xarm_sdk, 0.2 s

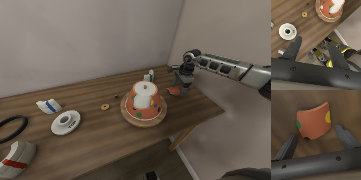R 497 -354 26, 0 0 -100, 100 -8 -1, 88. L 255 222 402, 31 -44 -85, -66 -74 14, 63. Base. Head -10 44. Camera 121 -14 430, 71 -13 -69, -17 -98 0
right.set_servo_cartesian([497.2, -353.9, 26.2, -179.7, -0.3, 85.7])
right.set_gripper_position(680)
left.set_servo_cartesian([255.4, 222.3, 401.6, 170.8, -31.0, -37.3])
left.set_gripper_position(488)
base.move(0.0, 0.0, 0.0)
head.move(-10.0, 44.0)

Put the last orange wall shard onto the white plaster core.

right.set_servo_cartesian([497.0, -354.8, 17.2, -179.8, -0.1, 85.7])
left.set_servo_cartesian([255.2, 221.9, 401.8, 170.8, -31.0, -37.3])
base.move(0.1, 0.1, 0.0)
head.move(-10.0, 43.9)
